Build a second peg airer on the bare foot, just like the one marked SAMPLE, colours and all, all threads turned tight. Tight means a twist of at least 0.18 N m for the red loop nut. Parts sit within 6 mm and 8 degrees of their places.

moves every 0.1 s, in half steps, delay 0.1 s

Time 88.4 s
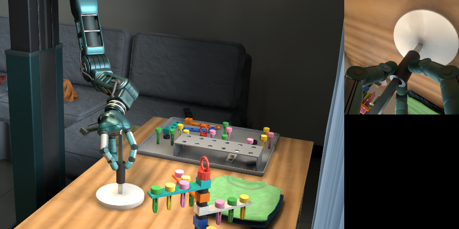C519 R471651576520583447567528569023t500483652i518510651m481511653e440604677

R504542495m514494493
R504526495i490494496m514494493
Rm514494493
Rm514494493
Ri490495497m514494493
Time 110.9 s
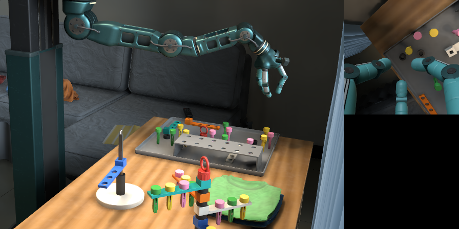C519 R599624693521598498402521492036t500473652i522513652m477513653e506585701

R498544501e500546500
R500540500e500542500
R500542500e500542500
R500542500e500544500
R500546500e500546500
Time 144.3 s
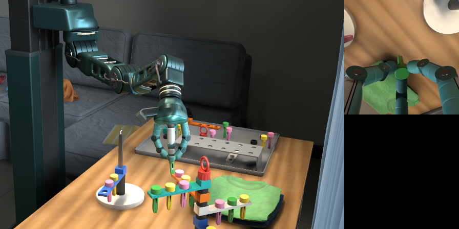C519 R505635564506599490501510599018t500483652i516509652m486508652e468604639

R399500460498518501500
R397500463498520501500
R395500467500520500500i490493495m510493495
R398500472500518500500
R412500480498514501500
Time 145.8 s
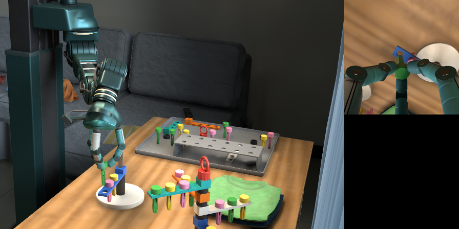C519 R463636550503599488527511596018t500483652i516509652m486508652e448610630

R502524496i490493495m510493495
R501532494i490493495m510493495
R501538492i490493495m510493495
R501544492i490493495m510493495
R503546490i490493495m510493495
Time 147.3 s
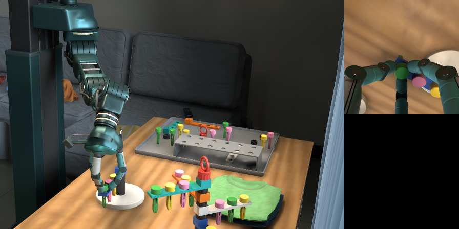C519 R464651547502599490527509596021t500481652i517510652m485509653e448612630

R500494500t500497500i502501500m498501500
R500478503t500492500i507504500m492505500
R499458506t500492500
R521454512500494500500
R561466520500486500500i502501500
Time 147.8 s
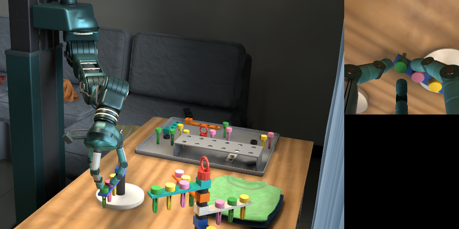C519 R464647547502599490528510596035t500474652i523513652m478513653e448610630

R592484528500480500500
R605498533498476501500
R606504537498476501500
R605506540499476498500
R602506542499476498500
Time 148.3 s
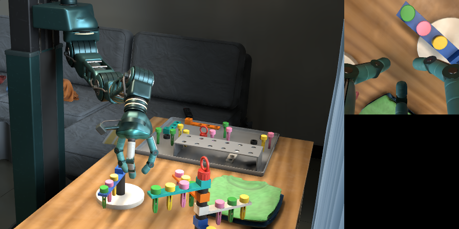C519 R486642554503599489510511599040t500472652i524514652m476514653e459608634

R600506546497476500500
R601506550497476500500
R599506554499476498500
R597504558499476498500
R593504561499476498500
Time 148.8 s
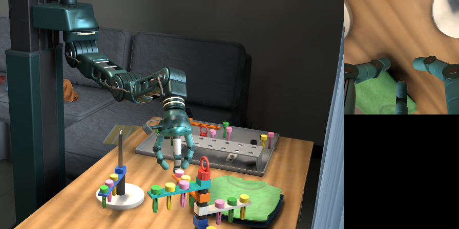C519 R514644567506599488488512599040t500472652i524514652m476514653e471610642

R593504564499476498500
R590506566499476498500
R586506571499476498500
R583504573497476500500
R582504576497476500500
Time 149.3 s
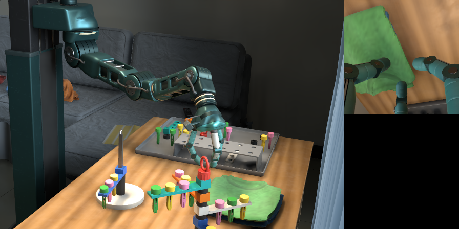C519 R538645584509599489467514593040t500472652i524514652m476514653e482611651

R579506579499476498500
R576506581499476498500
R573504583499476498500
R571504587499476498500
R567506590499478498500
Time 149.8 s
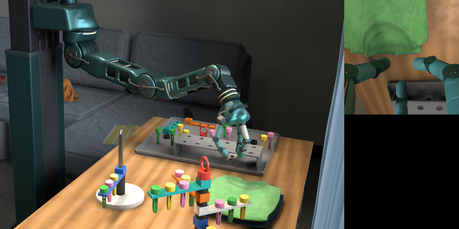C519 R559647606512599489447516583040t500472652i524514652m476514653e491612663

R564506592499478498500
R561506591499476498500
R558504594499476498500
R554504599499476498500
R551506601499476498500
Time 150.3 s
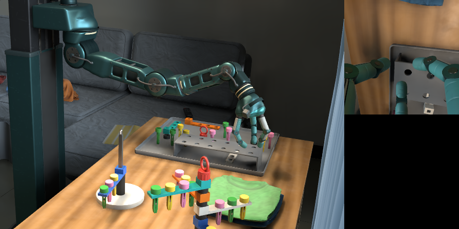C519 R576648630516598491430518570040t500472652i524514652m476514653e498613675

R548506601500476497500
R544506602500478497500
R540504602499478498500
R536504605499476498500
R533504607499476498500
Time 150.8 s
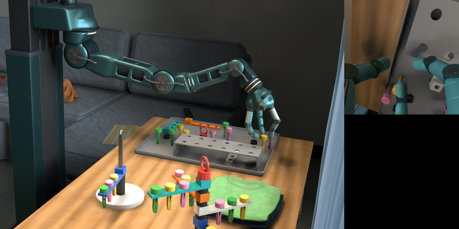C519 R589650657519598493417519553040t500472652i524514652m476514653e502615688

R530506607499476498500
R527504609499478498500
R523504610500478497500
R518504610500476497500
R514506598499478498500
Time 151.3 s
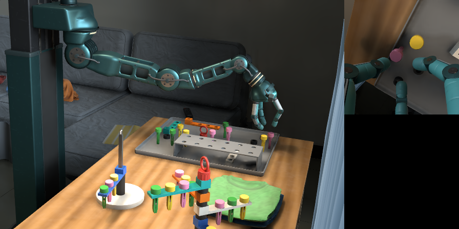C519 R597651687521598497408521534040t500472652i524514652m476514653e505616702

R511504581499484498500
R507502554502490499500
R503500525502494499500
hold
R500500500
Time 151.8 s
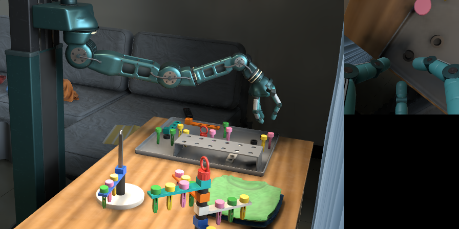C519 R599652705523597499405522521040t500472652i524514652m476514653e506616710

hold
R500512500
R499536498
R499554498
R499560498
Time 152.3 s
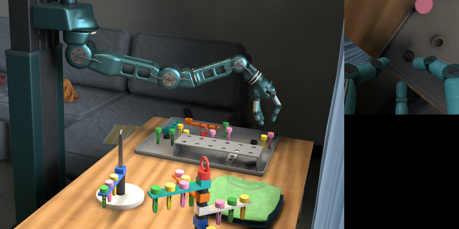C519 R599655705523597499405522521040t500472652i524514652m476514653e505618710

R500558500
R498554501
R500538500
R500520500
hold
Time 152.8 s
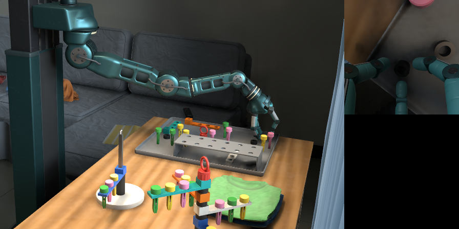C519 R599669705523597499405522521040t500472652i524514652m476514653e504623710

hold
hold
Rt500505500i496498500m505497500
hold
Rt500505500i496498500m505497500
Rt500505500i496498500m505497499
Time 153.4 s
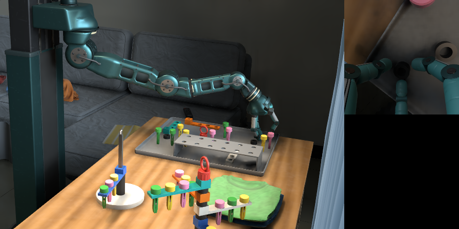C519 R599670705523597499405522521033t500475652i522513652m479512653e504624710

Rt500505500i496498500m505497499
Rt500505500i496498500m505497500
Rt500505500i496498500m504498500
Rt500505500i496498500m504498500
Rt500501499i498499499m502499499
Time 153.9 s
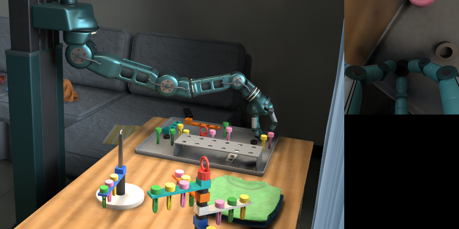C519 R599670705523597499405522521020t500482653i517510653m485509653e504624710

Rt500503498i494497497m506496497
Rt500505497i492495495m508495495
Rt500506498i491495496m509495496
Rt500506497m508495496
Rt500505498i495497498m505497498
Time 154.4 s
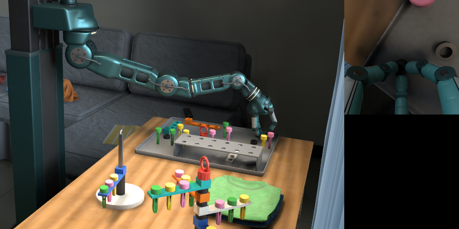C519 R599670705523597499405523521013t500485652i514508651m488507651e504624710

hold
hold
R493480487500504500500
R486458471501508502500
R473446443501516502500
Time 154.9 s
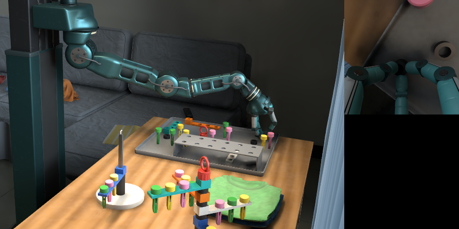C519 R599668704523597499405522522013t500485652i514508651m488507651e503624709

R461446419500522500500
R453450411498524501500
R450452410500526503500t500506497i494496497m506496496
R447452410501526502500t500507497i493495497m507495496
R445452411501528502500i492495496m508495496
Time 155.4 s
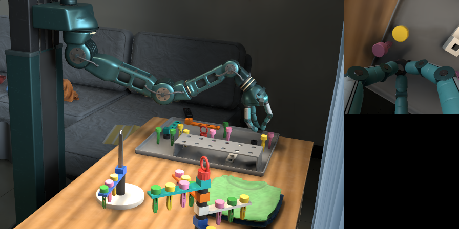C519 R589655684522597495411522539013t500485652i514508651m489507651e501630701

R444452412500528503500t500508496m507495496
R441454415500528503500m507495496
R439456416498528501500i493495496m507495496
R436456418498528501500
R433456418501530502500
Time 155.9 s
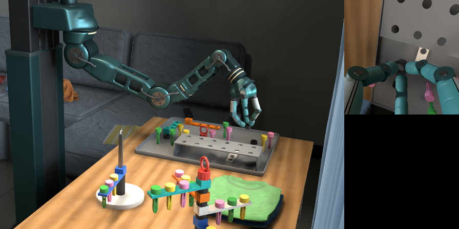C519 R573642661520598490424522561012t500485652i513508651m489506651e498631691

R431458419501530502500
R430460420500530503500
R428462421500530503500t500507497i494495497m506495497
R426464422500532500500t500508496i493494496m507495496
R426464422500532500500i493494496m507495496
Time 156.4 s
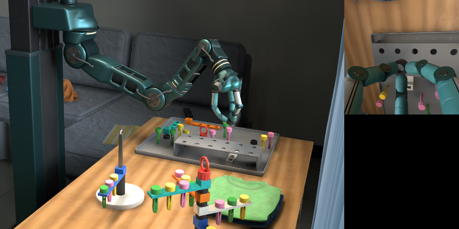C519 R554631639516598485443521579012t500485652i513508651m489506651e495628679

R425466424500532503500t500507497i494495497m506495497
R422468426500534503500t500506497i495495497m504496497
R420472427498534501500i496496498m504496498
R420472427500534500500i496496498m503496498
R419474425500536500500i496496498m503496498
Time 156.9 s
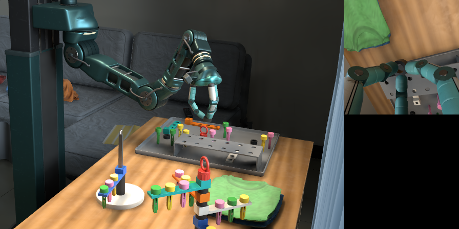C519 R533623619510598481469521593013t500485652i513508651m489507651e490624667

R417476427498536501500i496496498m504496498
R414480429498536501500t500505497i496496497m504496498
R414482432501536502500i496496497m504496498
R414484432500536500500i496496498m504496498
R412486433498536501500i496496498m503496498
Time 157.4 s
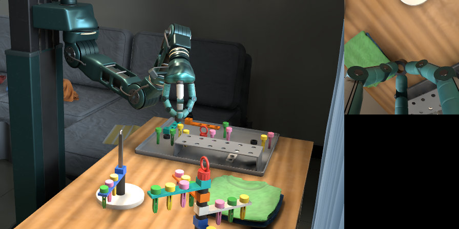C519 R511617600504598479501521598013t500485651i514508651m488507651e482619654

R409488435498536501500i496496498m503496498
R407490436498536501500i496495498m503496498
R405494440498536501500i496495498m503496498
R406496445498536501500i496495498m503496498
R420496454498530501500i496495498m503496498
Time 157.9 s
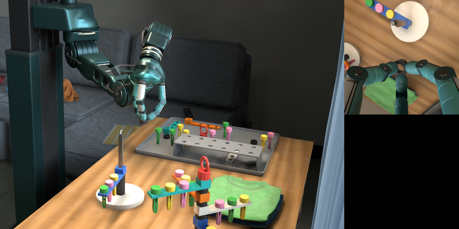C519 R486614583496598479534521592013t500485651i514508651m488507651e471615643

R437498464498522501500i496495498m503496498
R464500481498512501500i496495498m503496498
Rt500506497i496495497m503496498
Ri496495497m503496498
Ri496495497m503496498
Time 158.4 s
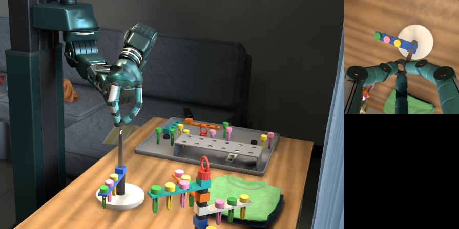C519 R472614575493597479549522584013t500485651i514508652m488507651e464613638

R500500500i497495498m503496498
Ri497495498m503496498
R502502503494502505500i497495498m503496498
R509504509485502513500i497495498m503496498
R511510512480500517500i497495498m503496498
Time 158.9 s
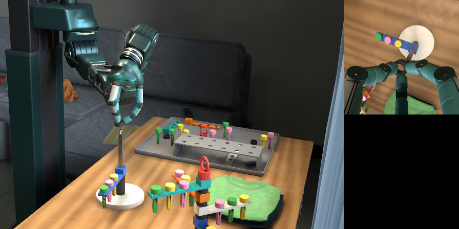C519 R472614575490596476549526583013t500485651i514508651m488507651e465614638

R507518510485498513500i497495498m503496498
R502526506493500507500i497495498m503496498
R500528500i497495498m503496498
R500530500i497495498m503496498
R500530500i497495498m503496498
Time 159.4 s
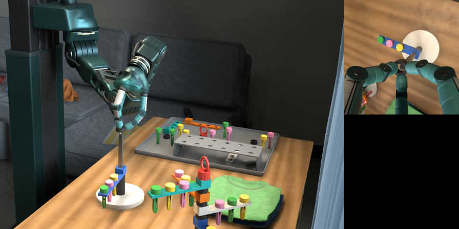C519 R473619576482593467546537581013t500485651i514508651m488507651e468624644

R500538500i497495498m503496498
R500552500i497495498m502496498
R501568502t500507497i495497497m506497497
R500578500i494497497m508495496
R499576498t500511496i494496497
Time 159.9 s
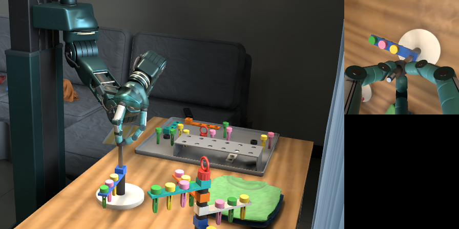C519 R473632577482593467546538581014t500482652i513507651m488507651e467632646

R498568501m508495496
R498554501m507495496
Rt500511495i494496497m507495496
R498522501t500509496i492495496m509495495
hold
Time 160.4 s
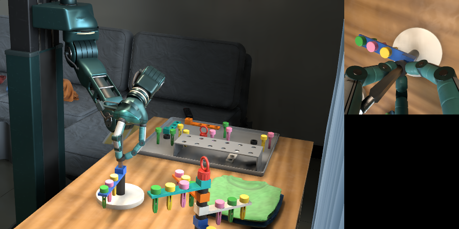C519 R473641577483593466546538581014t500483652i513508651m488507651e464640649

hold
R500510500
R500500500
R500500500
hold
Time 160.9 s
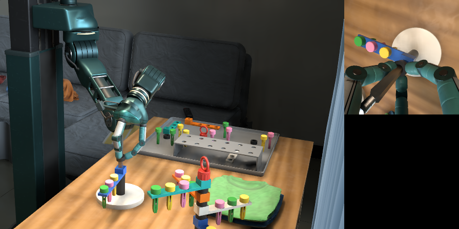C519 R473641577483593468546536581014t500483652i513508651m489507651e464639649

R498500501
hold
Rt500507497i494497497m506496497
Rt500502499i498499499m502499499
R500502500t500499500i501500500m499500500
Rt500499500i501501500
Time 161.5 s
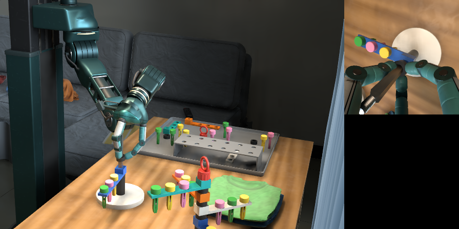C519 R473641577483593468546537581016t500482652i514508651m488507651e464639649

Rt500498500i502501500m499501500
R500498500t500498500i502501500m498501500
R500490500t500494500i505503500m493504500
R500470500t500490500i509505501m489506501
R500448500t500492500
R500424500t500496500
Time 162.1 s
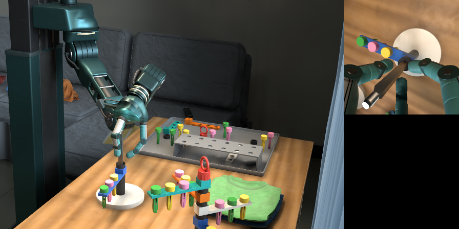C519 R473639577482593467546537581030t500475652i519511651m481511652e465638648

R501410502
R510410503500498500500t500501500i501501500
R524424510502496499500
R554466520505492496500
R582506532505488494500
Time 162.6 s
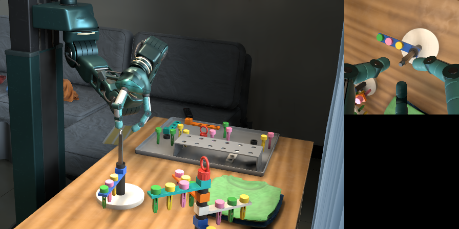C519 R475617577483593467545537581040t500471652i524514652m476514652e470622644

R595528540506484495500
R596530544506484495500
R593530546506486495500
R590528549506486495500
R589528554508484497500
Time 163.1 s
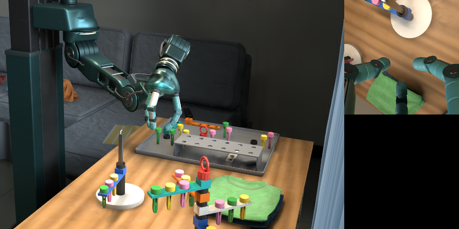C519 R499622588491595471535530589040t500471652i524514652m476514652e480621652

R585528557509484496500
R583528561509486496500
R583528563508486497500
R581528567508484497500
R578528570508484497500
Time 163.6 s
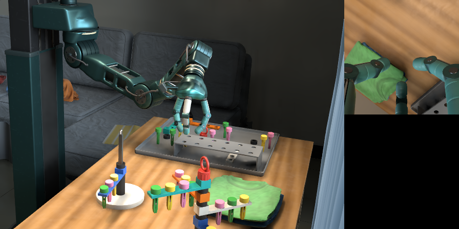C519 R523630603497597478524523595040t500471652i524514652m476514652e488621662

R573528573508486497500
R571528574509486499500
R568528577509486499500
R565528579509486499500
R563528583507486500500
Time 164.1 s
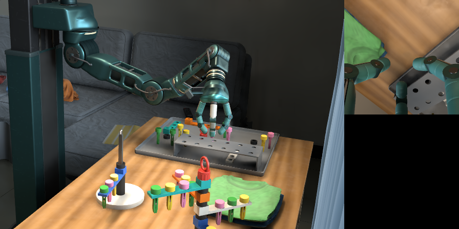C519 R543638623501599485511515598040t500471652i524514652m476514652e495621674

R561526584508484501500
R558526587508484501500
R553526590507486500500
R550528592507486500500
R547528592508486501500
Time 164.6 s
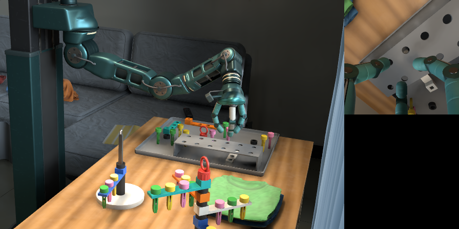C519 R558645646502600492497508600040t500471652i524514652m476514652e501619686

R542526593508486501500
R538526593508486501500
R531522581507488503500
R523516562504492502500
R512510533503496500500
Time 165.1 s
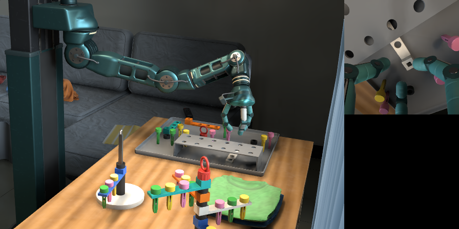C519 R569652671500600499485501599040t500471652i524514652m476514652e505616698

hold
R500500500
hold
R500502500
R500520500500498500500
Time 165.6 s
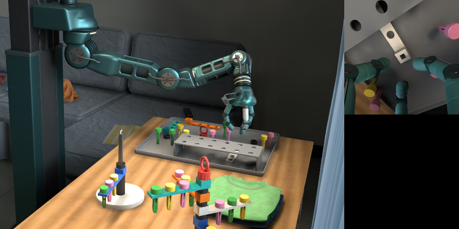C519 R571654675500600500483500599040t500471652i524514652m476514652e505615700

R499538498
R500550497500498500500
R502550499
R501548502
R498542501
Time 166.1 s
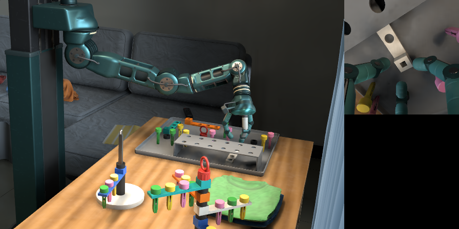C519 R571663675500600500482500598040t500471652i524514652m476514652e504620700

R500524500
R500508500
hold
hold
Rt500503500i499499500m502499500
Rt500505500i497498500m504498500
